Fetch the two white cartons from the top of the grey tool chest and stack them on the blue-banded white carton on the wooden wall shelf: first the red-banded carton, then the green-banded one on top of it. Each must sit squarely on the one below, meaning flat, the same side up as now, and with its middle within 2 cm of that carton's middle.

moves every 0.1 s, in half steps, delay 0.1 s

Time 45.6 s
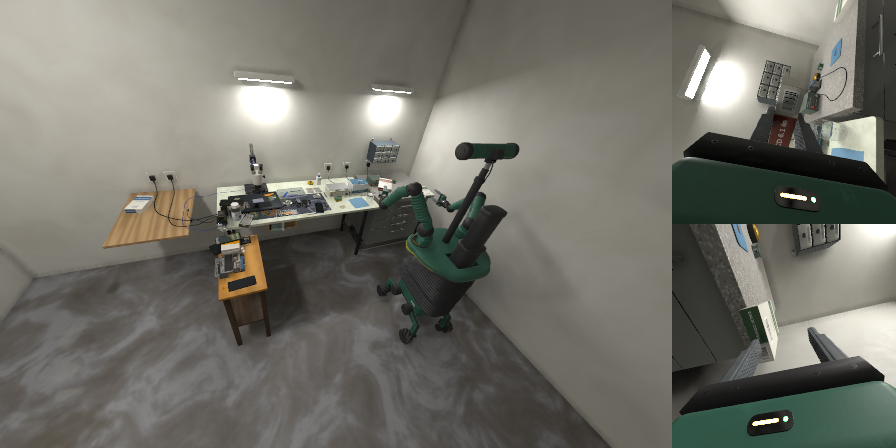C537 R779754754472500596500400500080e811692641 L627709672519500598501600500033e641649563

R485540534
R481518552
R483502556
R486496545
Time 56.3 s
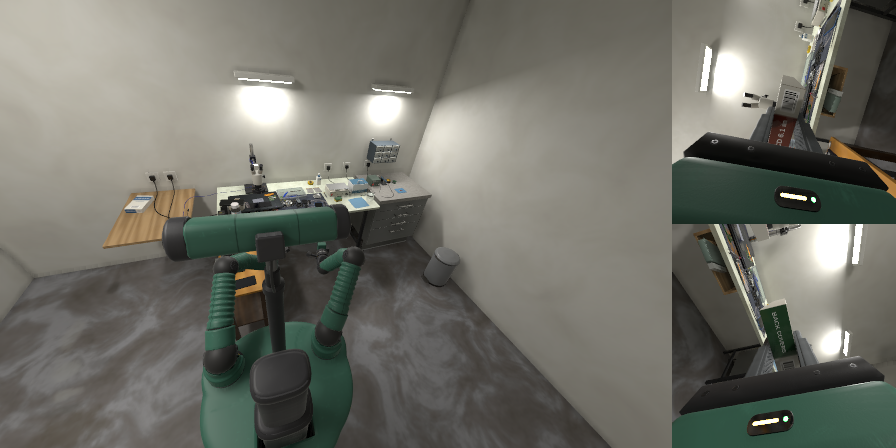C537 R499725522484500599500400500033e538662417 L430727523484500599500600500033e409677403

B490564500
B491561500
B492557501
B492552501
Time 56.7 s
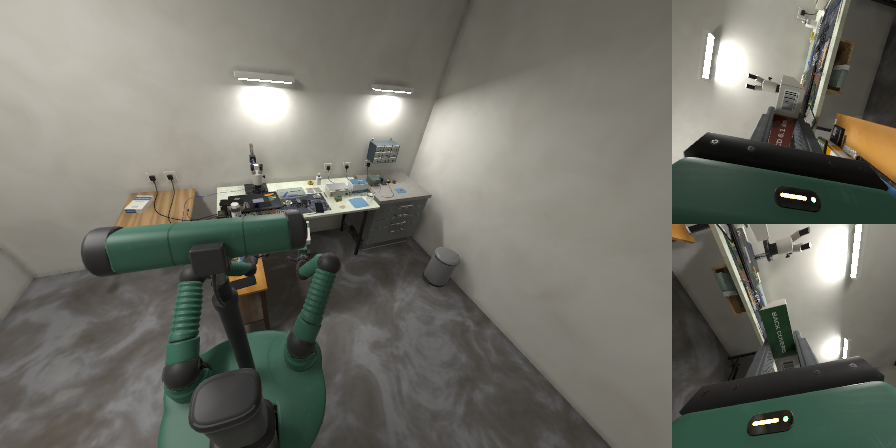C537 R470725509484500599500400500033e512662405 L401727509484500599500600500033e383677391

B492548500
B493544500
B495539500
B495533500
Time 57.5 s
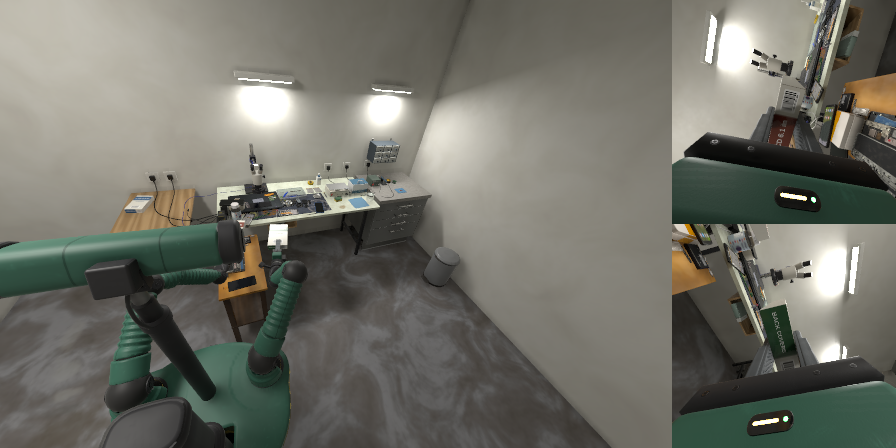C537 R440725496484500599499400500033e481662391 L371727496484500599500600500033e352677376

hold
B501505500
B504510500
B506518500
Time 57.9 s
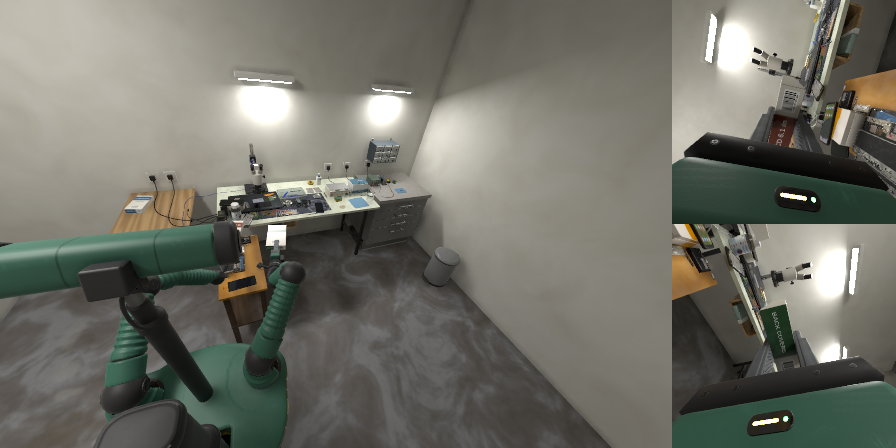C537 R439725495484500599500400500033e478662390 L370727495484500599500600500033e349677375

B508526500
B510533500
B512539500
B514545500
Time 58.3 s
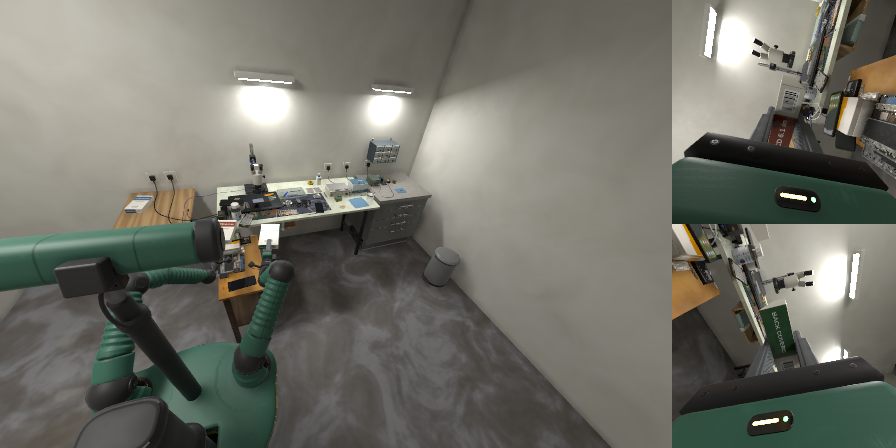C537 R426725495484500599500400500033e467662390 L356727495484500599500600500033e338677375

B515550500
B517555500
B518559500
B519562500
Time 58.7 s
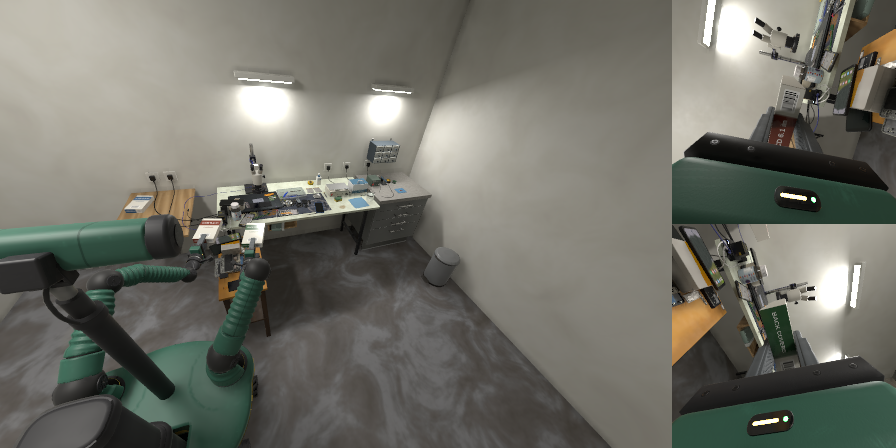C537 R402725495484500599500400500033e444662390 L333727495484500599500600500033e315677375

B520565500
B521567500
B521568500
B521569500
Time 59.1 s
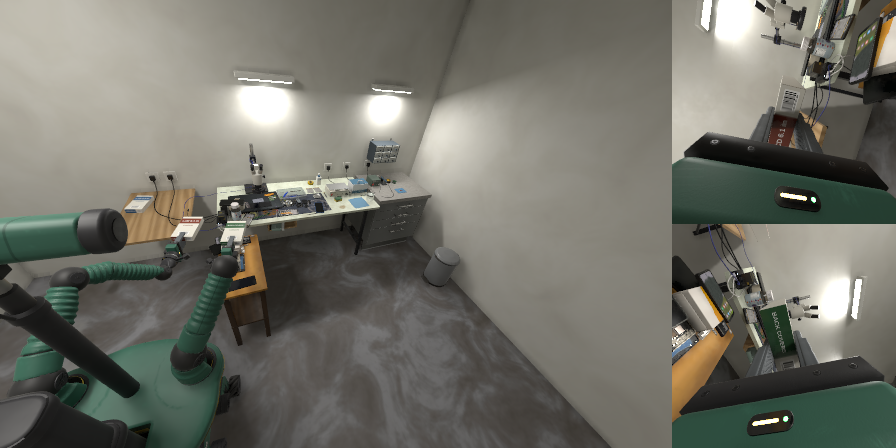C537 R376725495484500599500400500033e415662391 L307727496484500599500600500033e286677375

B521568500
B520566500
B519564500
B519561500
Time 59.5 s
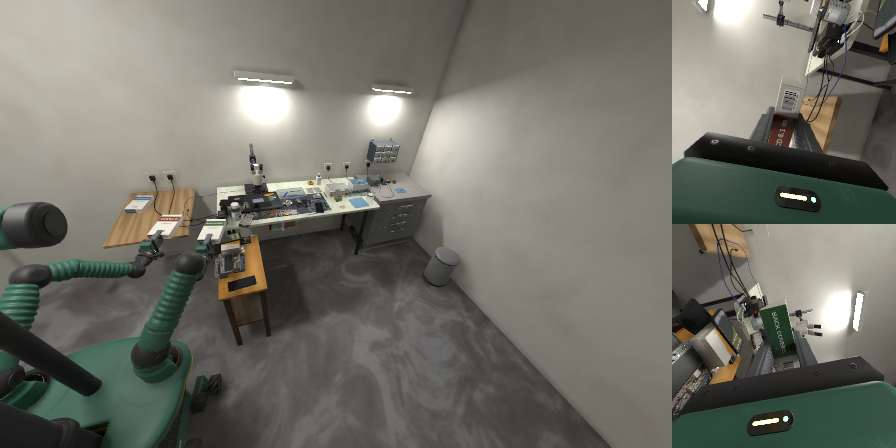C537 R341725496484500599500400500033e384662391 L272727496484500599500600500033e255677376

B518557500
B516553500
B514548500
B513542500
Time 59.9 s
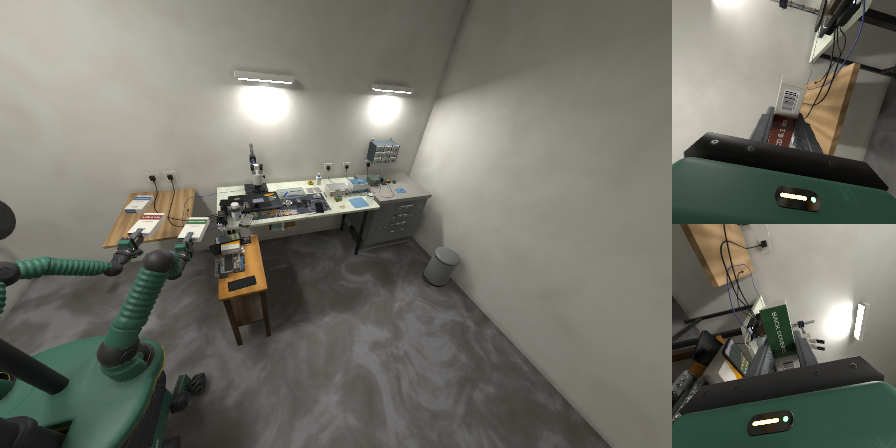C537 R315725496484500599499400500033e358662391 L246727496484500599500600500033e229677376

B511536500
B509529500
B507522500
B505515500
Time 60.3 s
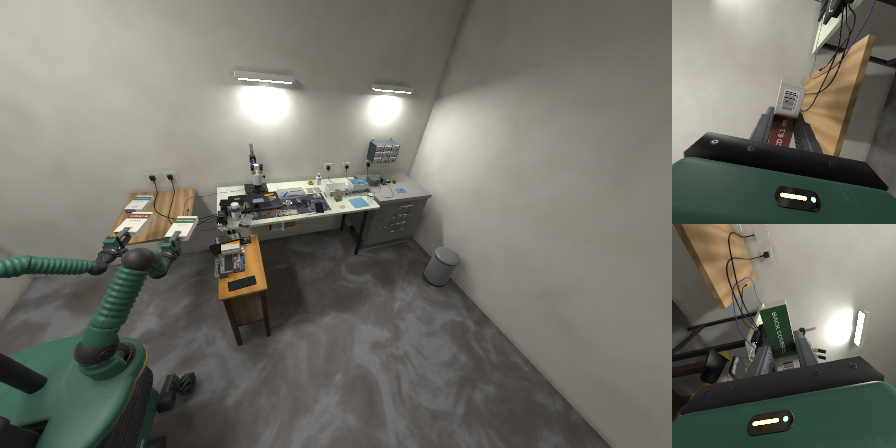C537 R299725496484500599499400500033e341662391 L230727496484500599501600500033e212677376

B502508500
B503503500
B508503500
B517506499
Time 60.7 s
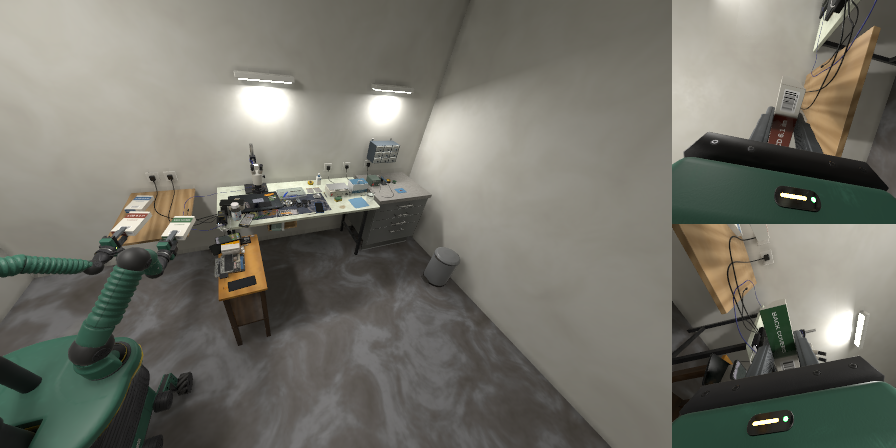C537 R297725496484500599500400500033e337662391 L227726496484500599500600500033e207677376

B526510499
B533514499
B540517498
B547519498
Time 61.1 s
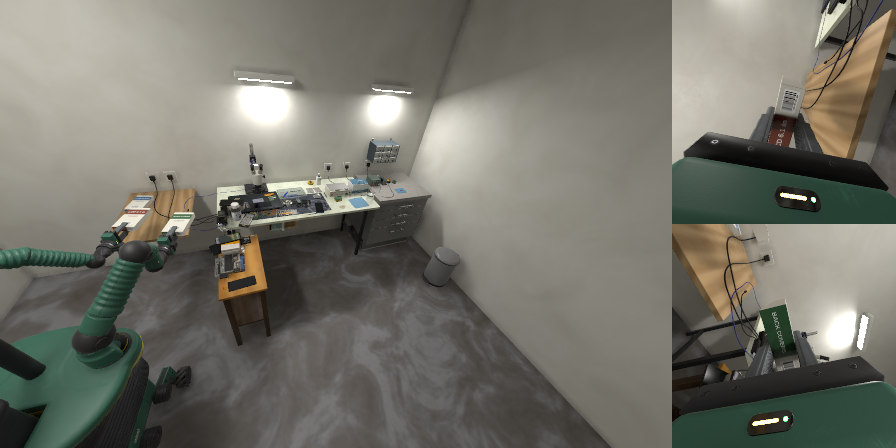C537 R289725507484500599500400500033e330662400 L220727507484500599500600500033e201677385

B553520498
B558522498
B561524497
B563525497
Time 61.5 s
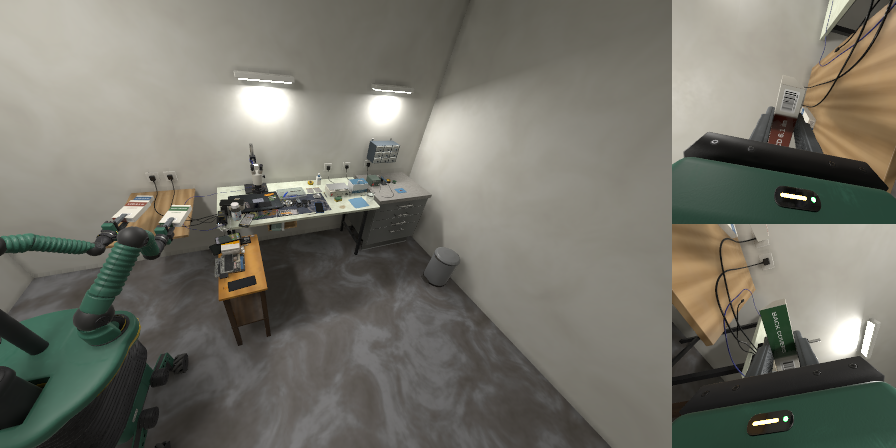C537 R275725527485500599500400500033e315662419 L206727528485500599500600500033e186677405

B564525498
B564525498
B563525497
B561524497
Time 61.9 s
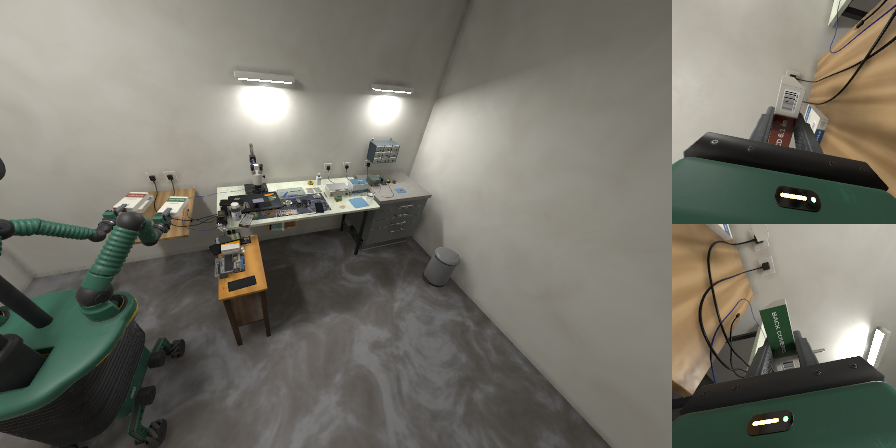C537 R258725550486500599500400500033e298662442 L189727552486500599500600500033e169677429

B557523498
B552521498
B547519498
B540516498
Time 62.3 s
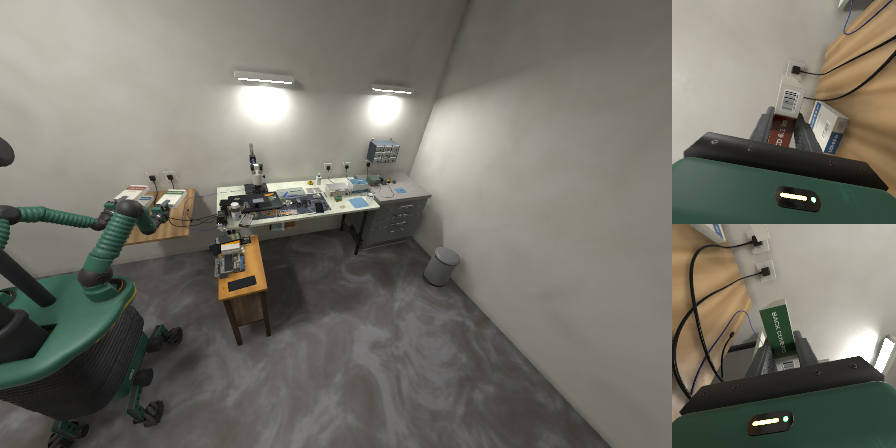C537 R243725571486501599500400500033e282662463 L174727573486500599500600500033e153677451

B533513499
B525510499
B517506499
B508503500
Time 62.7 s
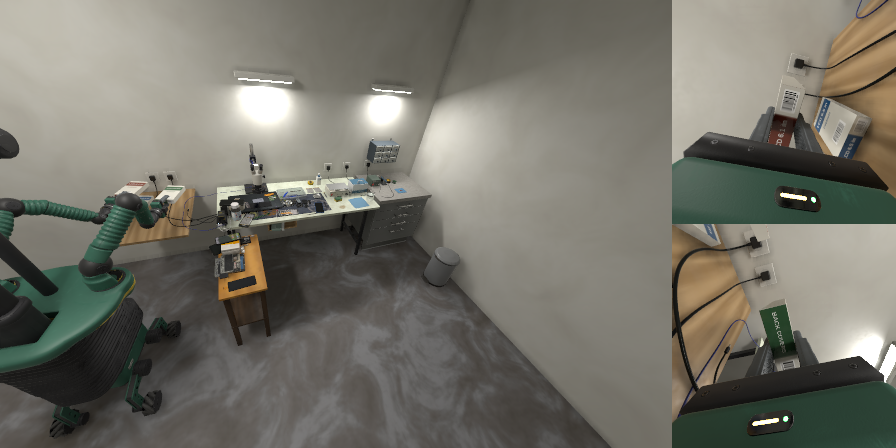C537 R235725582487501599499400501033e273662475 L166727584487500599500600500033e143677464

hold
hold
hold
hold
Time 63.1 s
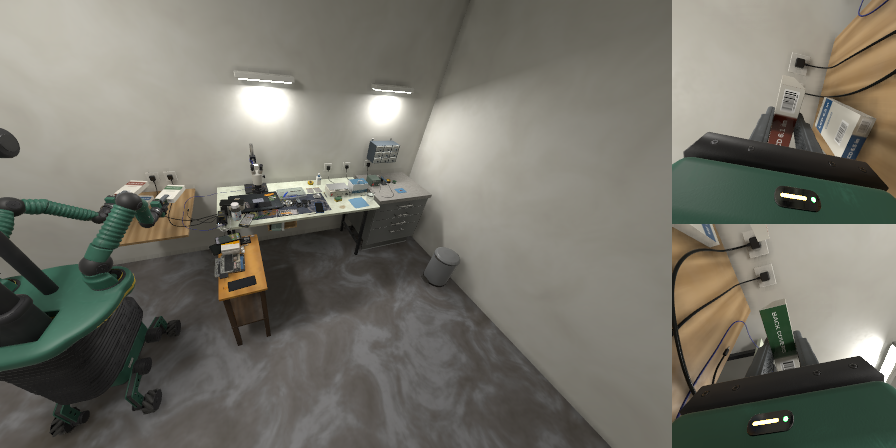C537 R235725583487500599500400500033e272662477 L166726585487500599500600500033e142677466

hold
hold
hold
B494500503
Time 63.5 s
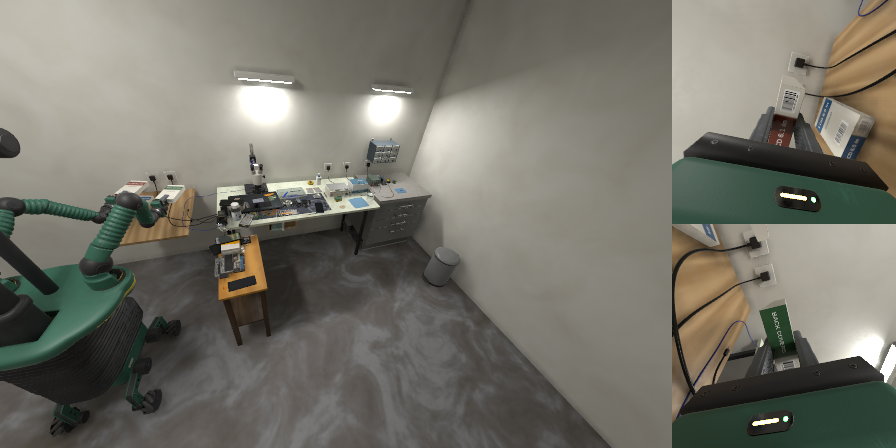C537 R235725583487500599500400500033e272662477 L166727585487500599500600500033e142677466

B480500508
B466500514
B460499517
B463499515
